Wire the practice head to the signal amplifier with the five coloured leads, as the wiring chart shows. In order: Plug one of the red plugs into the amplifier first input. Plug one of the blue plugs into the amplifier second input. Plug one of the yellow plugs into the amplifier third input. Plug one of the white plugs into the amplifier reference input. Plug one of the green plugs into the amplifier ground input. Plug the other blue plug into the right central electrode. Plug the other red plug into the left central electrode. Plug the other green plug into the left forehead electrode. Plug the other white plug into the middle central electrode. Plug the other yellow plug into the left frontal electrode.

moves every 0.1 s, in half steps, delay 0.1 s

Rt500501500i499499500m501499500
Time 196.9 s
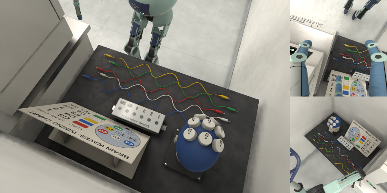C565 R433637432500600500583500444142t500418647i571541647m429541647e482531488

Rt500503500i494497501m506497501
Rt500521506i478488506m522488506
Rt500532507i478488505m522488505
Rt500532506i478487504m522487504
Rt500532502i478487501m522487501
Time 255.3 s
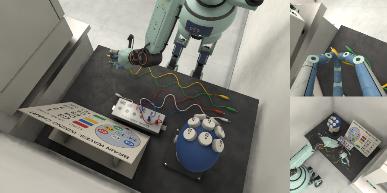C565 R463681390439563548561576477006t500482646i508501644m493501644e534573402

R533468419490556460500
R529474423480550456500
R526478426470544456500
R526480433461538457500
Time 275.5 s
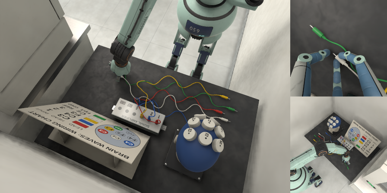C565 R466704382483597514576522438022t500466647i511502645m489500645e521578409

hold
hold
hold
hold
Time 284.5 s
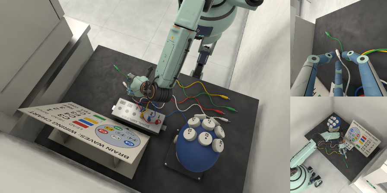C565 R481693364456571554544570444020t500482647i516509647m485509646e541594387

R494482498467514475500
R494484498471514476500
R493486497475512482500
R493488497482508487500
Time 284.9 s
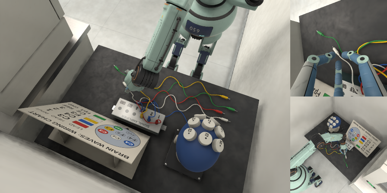C565 R481690363474588539548547426020t500482647i516509647m485509646e536583394

R495492496490504492500
hold
hold
hold
R490512505
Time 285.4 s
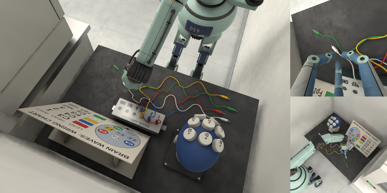C565 R480689362479592534548540422020t500482647i516509647m485509646e534580397

R479524509504502501500
R476534512506502502500
R478538513507502503500
R487536512
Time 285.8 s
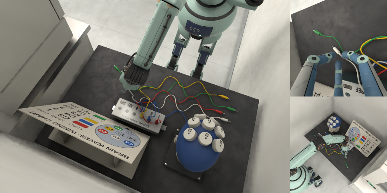C565 R477692364479591536547542422020t500482647i516509647m485509646e532584396

R493532508501502503500
R497526503
R499520502
R500510500
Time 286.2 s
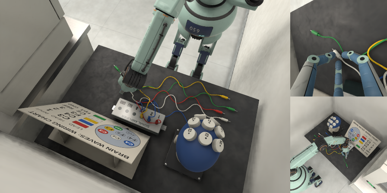C565 R474700366478590538545544422020t500482647i516509647m485509646e530590395

hold
hold
Ri491495500m510495499
Ri485491494m515492494
Ri485491493m514492494
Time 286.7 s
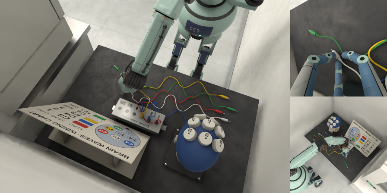C565 R474701366478590538545544422019t500482647i516509647m485508646e530591395

Ri488493492m511494493
Ri484494489m515493490
Ri483496489m516494489
Rm516495490
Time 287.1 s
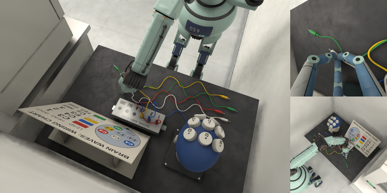C565 R474701366478590538545544422006t500483647i508500644m493501644e530591395

Ri484499490m516497490
Ri484499491
hold
hold
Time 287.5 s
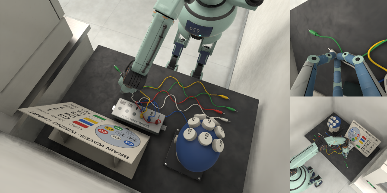C565 R474701366478590538545544422006t500483647i507499643m493500644e530591395

Ri492499496m508498495
Ri499500500m501500500
Rt500498500i502501500m498501500
R500498500502498501500t500499500i502502500m497502500
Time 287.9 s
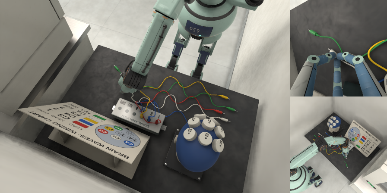C565 R474701366478590538545544422006t500483647i508499644m493500644e530591395

R505490498507494505500
R510484495510488508500t500501500i505505502m495505502
R515482495515482512500i505506502m495506502
R518484492520478516500i505507502m496506502
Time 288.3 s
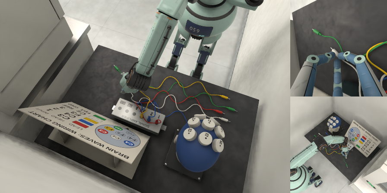C565 R476699365472586541548550428011t500482647i511502644m489503644e532590394

R521486491523476519500i503505502
R525488490524474522500m498502501
R524490492521476519500i501502501
R523492491520480516500m499501501
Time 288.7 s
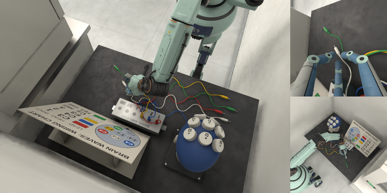C565 R479696364454575547551566444018t500482647i514508646m486508646e539590390

R520492493514484514500
R517494494511488511500
R510496495506494507500
R504500500
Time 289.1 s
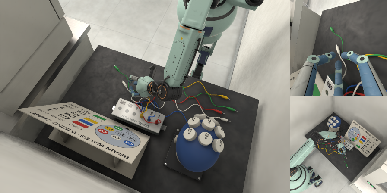C565 R483694362441564548550577460019t500482647i515508646m485508647e545591386

hold
hold
R486506503498500495500
R469512508493500491500
R459518512490500488500
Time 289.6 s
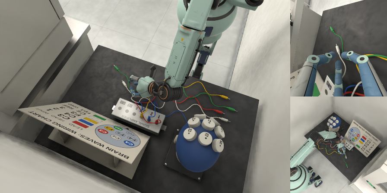C565 R483694362441565548551576459019t500482647i515509646m485509647e545591386

R460520515490500488500
R473524513491500490500
R486528510494500493500
R494524504
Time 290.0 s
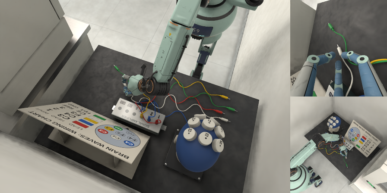C565 R475698365446572544556569455019t500482647i515509646m485509647e539591390

R497518501
R500512500
hold
hold
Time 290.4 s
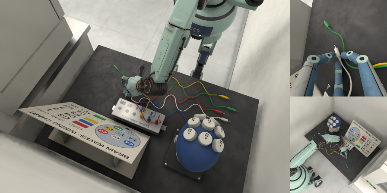C565 R474703366448574543557567454018t500482647i514507646m485508647e538593389

Ri501503502m500501500
Ri494499501m499501500
Ri485493494m508496500
Ri486494494m516492493
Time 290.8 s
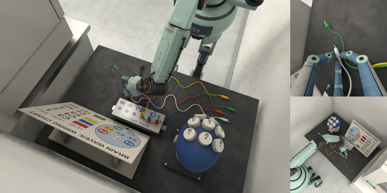C565 R475703366448574543557567454018t500482647i513506646m485508647e538593389

Rm517492491
Ri488496493m515494491
Ri482496489
Ri479499487
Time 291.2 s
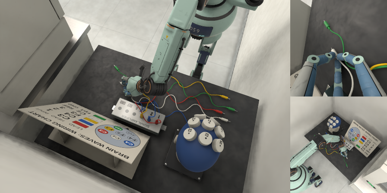C565 R474703366448574543557567453008t500482647i507500643m490504645e538593389

Ri477501486
Ri477502485
Ri477502485m515496492
hold
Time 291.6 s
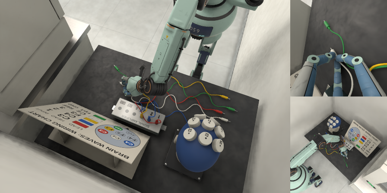C565 R474703366448574543557567453006t500482647i502499641m487504646e538593389

hold
hold
hold
Rt500499500i520510508m498505501
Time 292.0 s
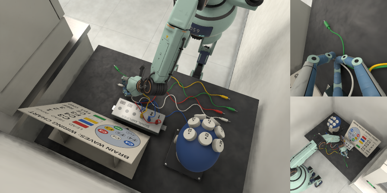C565 R474703366448574543557567453007t500482647i499500640m485504646e538593389

Ri523512508m498506500
Ri526513508m498507500
Ri514506504m498504500
Ri509506503m499501500
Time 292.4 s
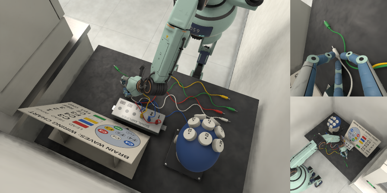C565 R474703366448574543557567453019t500481647i515507645m485509646e538593389

hold
R499498502499500497500i505506503m500500501
R499482504491502490500
R498468506486506482500i504506503m500499500
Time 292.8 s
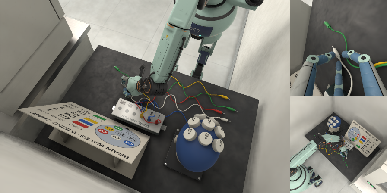C565 R474702365448574542558567453023t500481647i519508646m484510646e538593390

R497458507480508475500i499501501
R497458507478508474500i495497499
R496462509479506477500i494496498
R497470507485506484500
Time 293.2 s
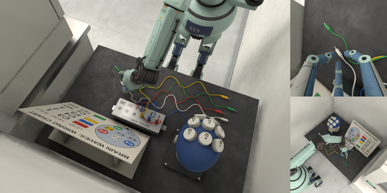C565 R474695367463587533564550442025t500481647i520513649m484509646e535581396

R499482502493504491500
Ri499499499
hold
hold
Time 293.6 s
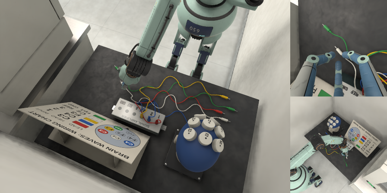C565 R474691367470591528566541437022t500481647i516510647m484509646e533576400

Rt500485500
hold
hold
hold
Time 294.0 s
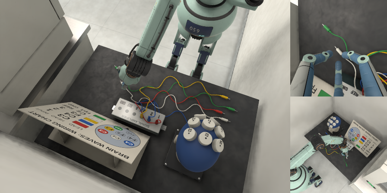C565 R474691367471591528566541437026t500474647i516509646m484509646e533576400

hold
hold
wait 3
R492514505500508500500
R484526509500516500500
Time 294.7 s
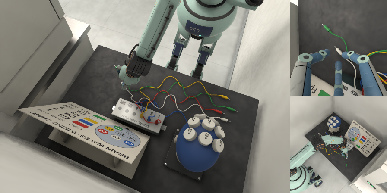C565 R474691367471591528566541437031t500467647i516509646m484509646e533576400

R479534509500522500500
R481534510500524500500
R486534508500520500500
R492532505500514500500
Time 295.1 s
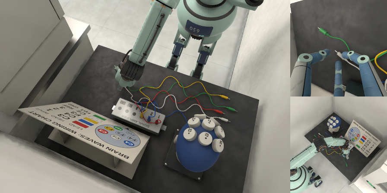C565 R470698370476591533555541427031t500467647i516509646m484509646e529584399

R495528502
R497522501
R500512500
hold
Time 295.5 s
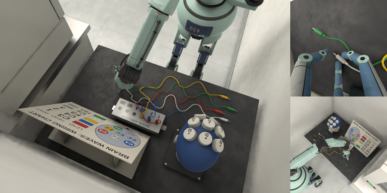C565 R469703370477591534552541425030t500467647i516508646m484508646e527589398

Rm500502501
hold
Ri490496500m510496500
Ri486494495m514494495
Ri488495496m512495496
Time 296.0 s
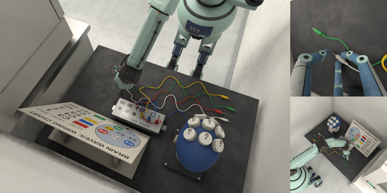C565 R470703370477591534552541425025t500467647i512506646m488506646e527589398

Ri492499497m508499497
Ri493501498m508501498
hold
Rm507502498
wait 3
Ri483494491m517494491
Ri482494490m518494490
hold
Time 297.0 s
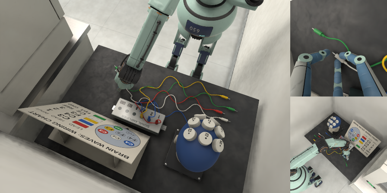C565 R470704370477591534552541425022t500467647i511504646m489503646e527589398

Ri483497491m517498491
hold
Ri484498492
hold
hold
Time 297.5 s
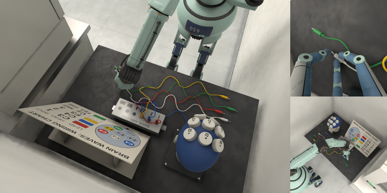C565 R470704370477591534552541425021t500467647i511501645m489501645e527590398

hold
R502482501
R509468499
R532474495500498500500
R549488495
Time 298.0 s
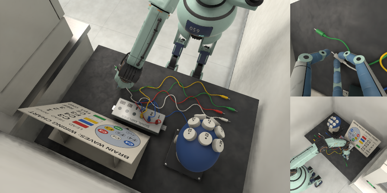C565 R470700370477591533552541425021t500467647i511501645m489501645e528587399

R544500508500496500500
R525506525
R496508537500498500500
R477506545
